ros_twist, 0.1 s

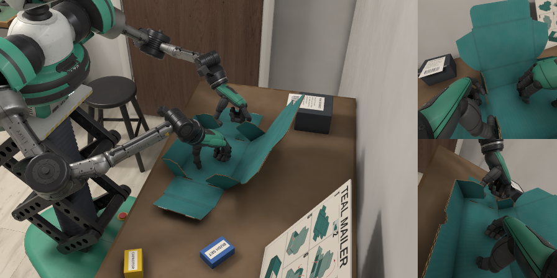R 536 -9 17, 0 0 -100, 51 86 0, 51, tips 15 11 124, 20 77 125, 4 77 125, -12 80 122, -28 82 109. L 560 124 40, 1 -47 -88, -100 -3 0, 32, tips 15 -14 109, 16 -78 110, 6 -43 74, -10 -40 66, -22 -39 60. Base. Camera 870 -901 861, -27 73 -63, 94 33 -2

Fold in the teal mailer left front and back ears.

right_twist: {linear: {x: 0.000, y: 0.000, z: 0.000}, angular: {x: 0.00, y: 0.00, z: 0.00}}
right_gripper: {position: 0.036}
right_thumb: {thumb_x: 0.001, thumb_y: -0.011, thumb_z: 0.001}
right_index: {index_x: -0.004, index_y: 0.009, index_z: -0.001}
right_middle: {middle_x: 0.000, middle_y: 0.000, middle_z: 0.000}
right_ring: {ring_x: 0.000, ring_y: 0.000, ring_z: 0.000}
right_little: {little_x: 0.000, little_y: 0.000, little_z: 0.000}
left_twist: {linear: {x: 0.030, y: 0.138, z: 0.006}, angular: {x: 0.05, y: 0.00, z: -0.08}}
left_gripper: {position: 0.032}
left_thumb: {thumb_x: -0.002, thumb_y: -0.010, thumb_z: -0.005}
left_index: {index_x: -0.001, index_y: -0.010, index_z: -0.001}
left_middle: {middle_x: 0.000, middle_y: 0.000, middle_z: 0.000}
left_ring: {ring_x: 0.000, ring_y: 0.000, ring_z: 0.000}
left_little: {little_x: 0.000, little_y: 0.000, little_z: 0.000}
cmd_vel: {linear: {x: 0.000, y: 0.000}, angular: {z: 0.00}}
